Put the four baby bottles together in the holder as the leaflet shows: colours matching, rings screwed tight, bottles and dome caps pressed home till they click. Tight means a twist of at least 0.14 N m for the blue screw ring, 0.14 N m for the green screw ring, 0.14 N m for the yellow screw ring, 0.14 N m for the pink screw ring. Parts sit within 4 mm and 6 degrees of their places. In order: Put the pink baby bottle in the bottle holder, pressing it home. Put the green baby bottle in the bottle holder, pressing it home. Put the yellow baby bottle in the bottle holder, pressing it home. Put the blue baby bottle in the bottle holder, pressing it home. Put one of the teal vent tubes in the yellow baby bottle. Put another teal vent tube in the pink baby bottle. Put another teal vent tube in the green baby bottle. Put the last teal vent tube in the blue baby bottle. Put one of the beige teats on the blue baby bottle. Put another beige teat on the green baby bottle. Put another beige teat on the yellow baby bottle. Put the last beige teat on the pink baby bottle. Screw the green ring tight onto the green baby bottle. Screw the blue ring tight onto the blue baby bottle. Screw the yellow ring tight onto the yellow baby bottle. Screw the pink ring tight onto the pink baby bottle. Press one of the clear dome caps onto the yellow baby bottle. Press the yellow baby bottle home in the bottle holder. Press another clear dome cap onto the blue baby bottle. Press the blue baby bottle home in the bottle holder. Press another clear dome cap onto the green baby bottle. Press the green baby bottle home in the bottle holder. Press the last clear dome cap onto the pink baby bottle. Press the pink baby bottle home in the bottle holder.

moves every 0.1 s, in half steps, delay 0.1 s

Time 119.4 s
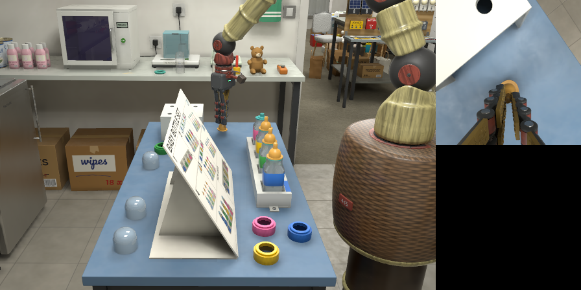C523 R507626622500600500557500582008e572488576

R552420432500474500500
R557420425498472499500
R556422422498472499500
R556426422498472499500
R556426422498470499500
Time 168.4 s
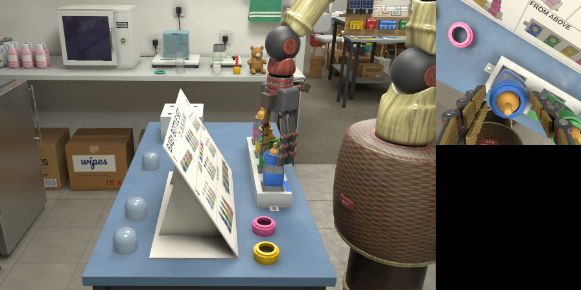C523 R539608500500600500437500578067e606461522

R502496501500386500500
R502496501500386500500
R501496503499386502500
R501498503499386502500
R501498503502386501500
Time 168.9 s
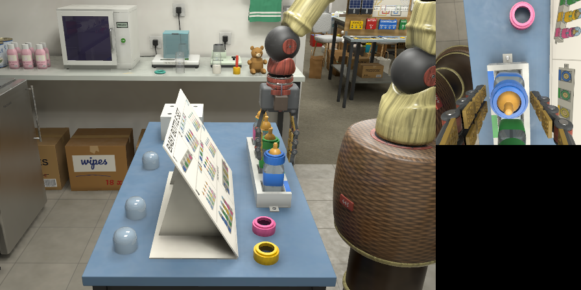C523 R539608500500600500400500490067e606461522

R502498501502386501500
R502496501500386500500
R503496502500386500500
R502498504500386500500
R501498503500392500475
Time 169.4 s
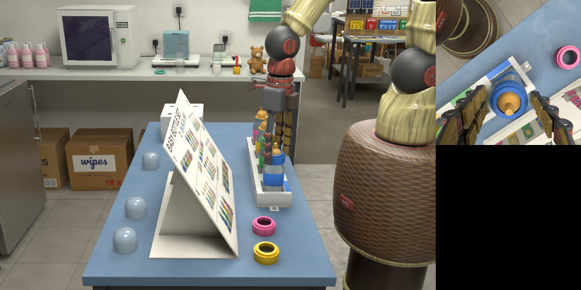C523 R539608500500600500454500411067e606461522

R501498503500422500500
R502496501500454500500
hold
R502496501500494500500
hold
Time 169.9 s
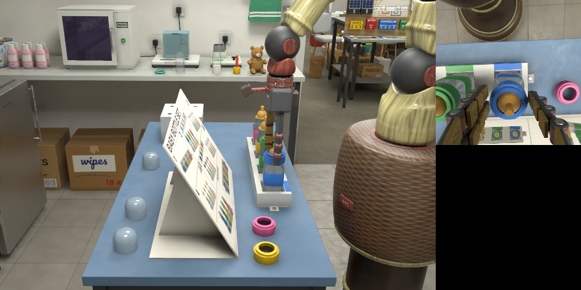C523 R539608500500600500501500400057e606462522

R501498503
hold
hold
R501498503499526502500
R501500503499554502500
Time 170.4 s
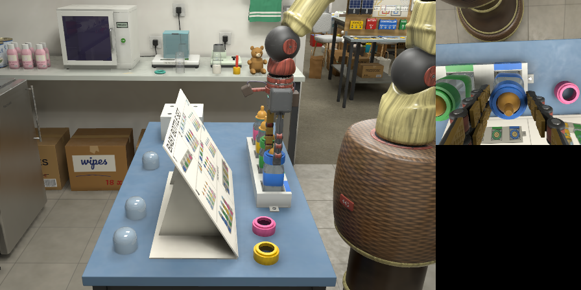C523 R539608500500600500501500400054e606462522

R501500503499582502500
R501502503498600499500
R501502503497612501500
R502502504499614502500
R502502504499614502500
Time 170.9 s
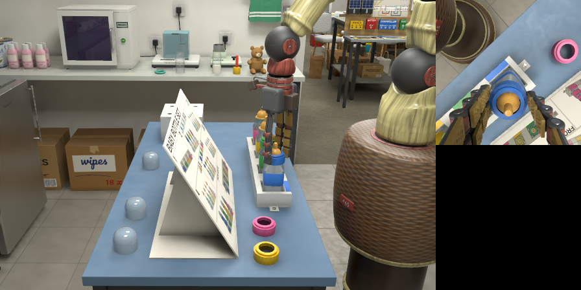C523 R539608500500600500429500429054e606462522

R502502504500614500500
R502504504500614500500
R502504504500614500500
R502502504500614500500
R504502505500614500500
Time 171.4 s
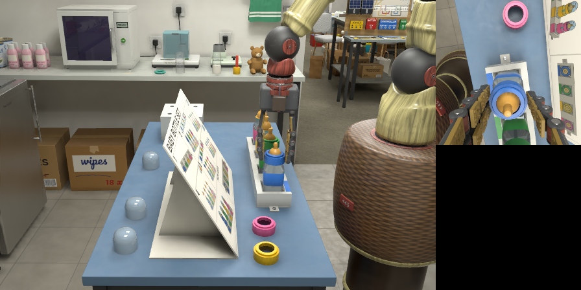C523 R539608500500600500402500519054e605462522

R504502505500614500500
R504502505500614500500
R504502505500614500500
R505502503500614500500
R505502503500614500500
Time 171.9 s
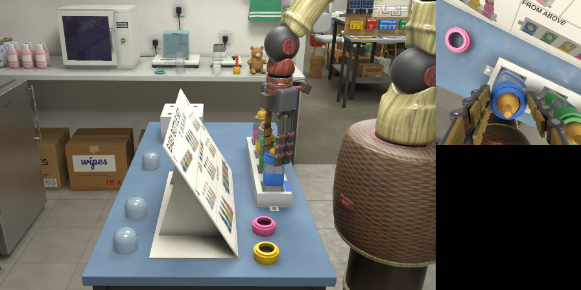C523 R538608500500600500462500592054e605462522

R505502503500614500500
R505502503500614500500
R505502503500614500500
R505502503500614500500
R503502502500610500500
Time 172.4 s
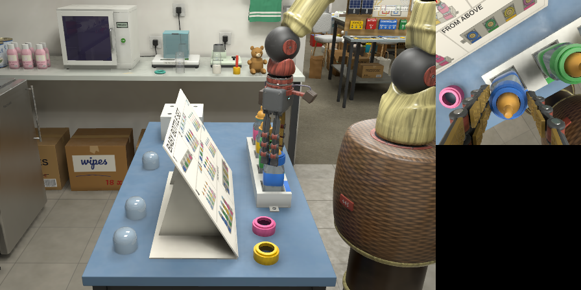C523 R539608500500600500555500583054e606462522

R503502502500582500500
R503502502500550500500
R503500502498526499500
R503500502
hold
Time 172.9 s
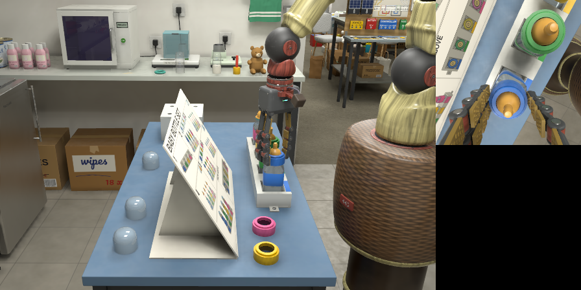C523 R539609500500600500588500548055e605462522

hold
R503500502500502500513
hold
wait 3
R502498504500502500500
hold
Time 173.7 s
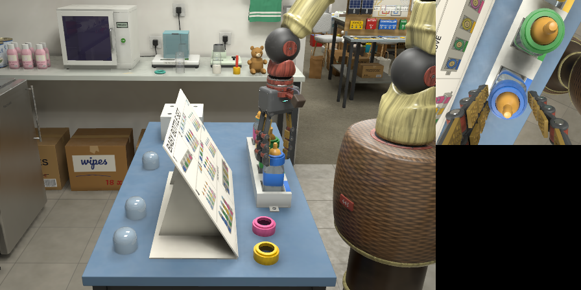C523 R539609500500600500588500547063e605462522

hold
hold
R502498501
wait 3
R502476501
R502452501500498500510
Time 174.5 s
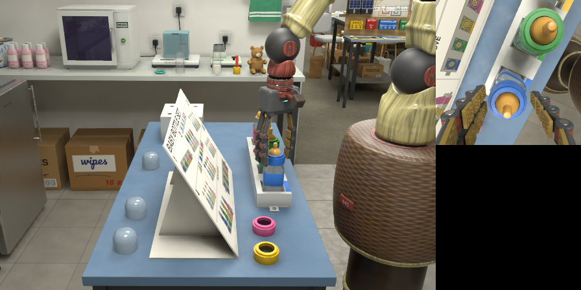C523 R539609500500600500589500547068e605462522

R499422497499492502500
R501410488500482500500
R493422461500470500500
R490450434501464498500
R486488415501460498500
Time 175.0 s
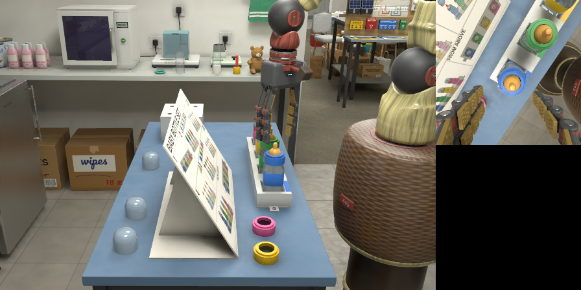C523 R538591495499600500581501559077e615457524

R483512408498458499500
R487530410498458499500
R487538413498458499500
R489544417497458501500
R488548419497458501500
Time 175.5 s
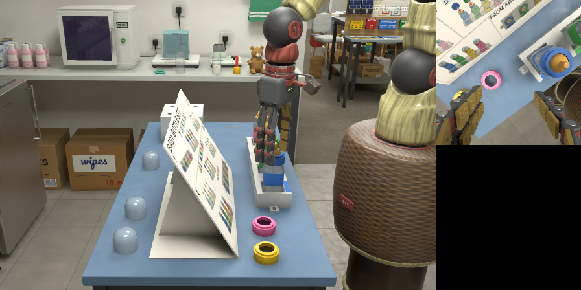C523 R534597473501600501555499583078e606461515

R488550419497460501500
R488550419497460501500
R487552420497458501500
R488552423499458502500
R490552427499460502500
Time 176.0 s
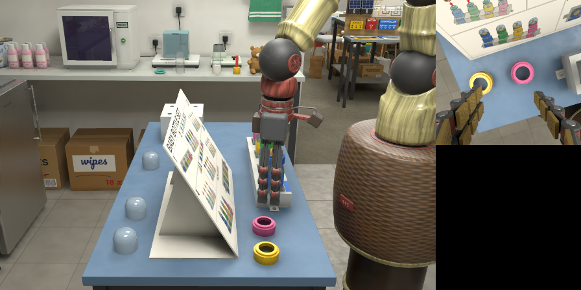C523 R531610452501600501523499597078e594469500

R491550433496464502500
R493544451496474502500
R494534469497484501500
R499518487497492501500
R499504497
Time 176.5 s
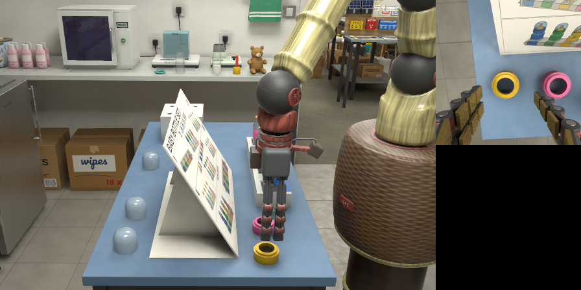C523 R529621439500600501499499600078e586478489

hold
hold
hold
R500518500
R498540499
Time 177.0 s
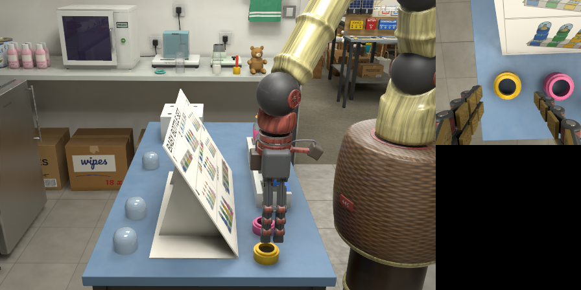C523 R529621439500600500499500600078e586478488

R499560502
R497562501500500500464
R501552503
R502536501
R502516504
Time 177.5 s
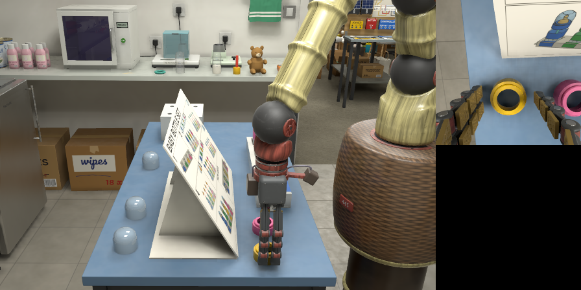C523 R528635438501600501499499600078e580486484

hold
R502496504
hold
hold
hold
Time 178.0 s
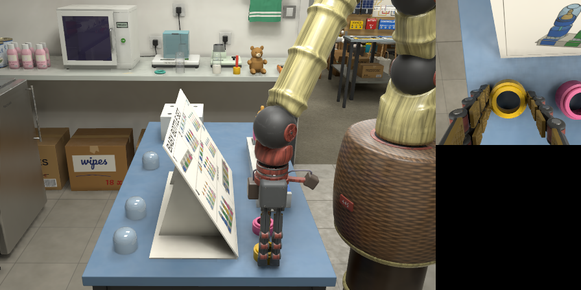C523 R528637439500600500499500600055e579487483

hold
R502478501
R501454503500496500500
R500422507499486502500
R503402514500478500500
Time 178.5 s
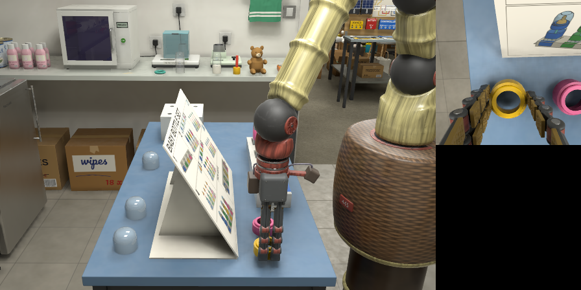C523 R528632438500600500497500600054e581485484

R503390527500472500500
R504388539501468498500
R504396557501466498500
R505406569501466498500
R507422585503466499500
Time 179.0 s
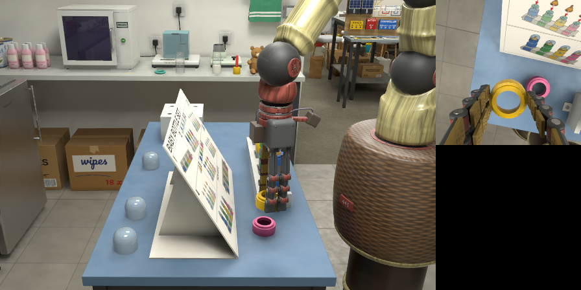C523 R529606447500600499471501596054e592471496

R509432596503464499500
R510446604503464499500
R510458612502466501500
R509472616503466499500
R511478617503466499500
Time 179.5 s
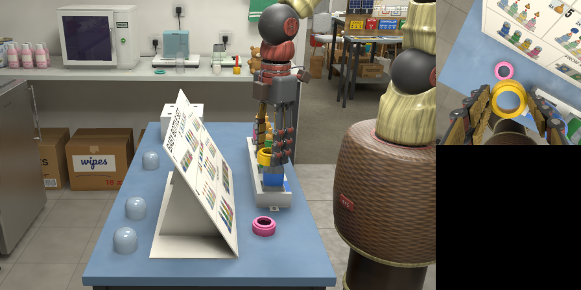C523 R531593472499600499444500583054e604461512

R511482617503466499500
R510484619503466499500
R512484620503466499500
R512484620503466499500
R510482619502466501500
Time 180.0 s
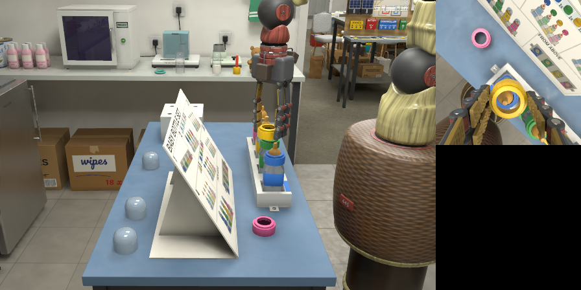C523 R534589500500600499422501563054e613458524

R510484619503464502500
R511486617504464501500
R511488617504466501500
R510492619503466499500
R512498620503466499500
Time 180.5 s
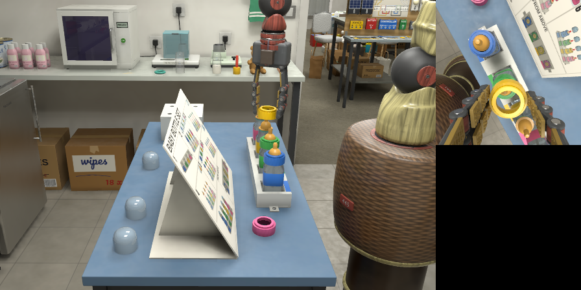C523 R536586529500600499407500537054e621456531

R512506613503468499500
R512514598504472501500
R508524569504480501500
R503526541504488501500
R503518517
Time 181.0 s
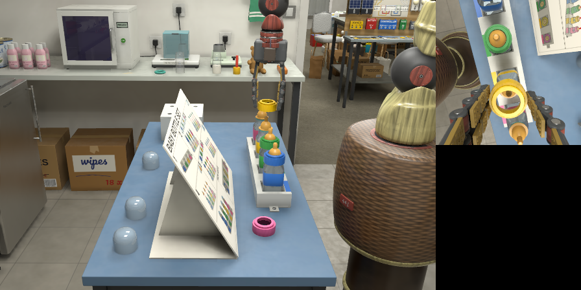C523 R538590551500600499401500515054e620456534

R501506506
hold
hold
hold
R503498499
hold
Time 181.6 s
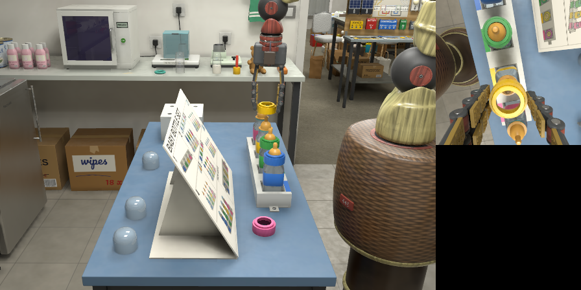C523 R538592553500600500401500514054e618457535

R504500498
R504498498
hold
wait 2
R502514501
R502532501
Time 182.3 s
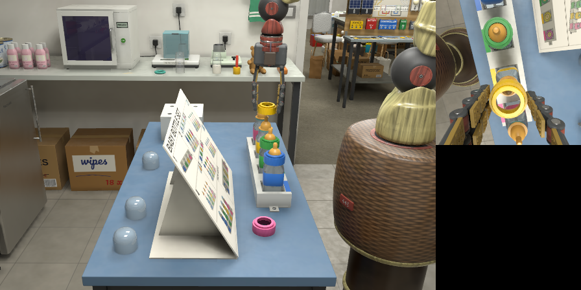C523 R539592552500600500401500514054e618457535

R503550502
R502554501
R503546499
R503530499
R503514499
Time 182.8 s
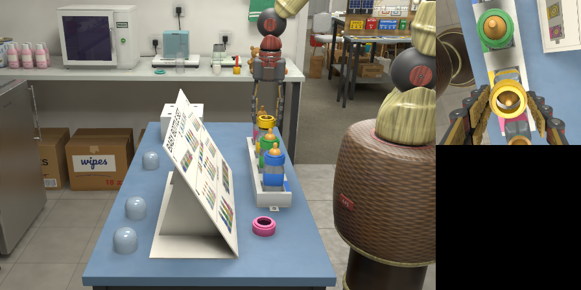C523 R538603553500600500401500514054e610460537

R504510501
R502510501
R502510501
hold
R503500499500500500500
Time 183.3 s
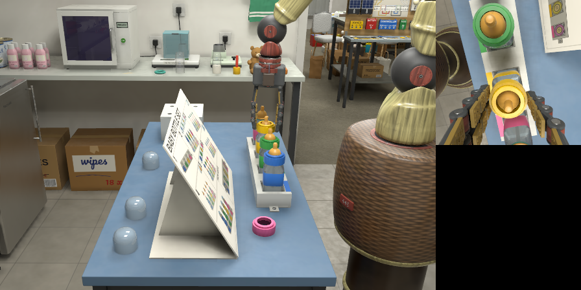C523 R538607553500600500401500514054e607461537

hold
hold
R503502499500526500500
R503502499500554500500
R504502501500584500500
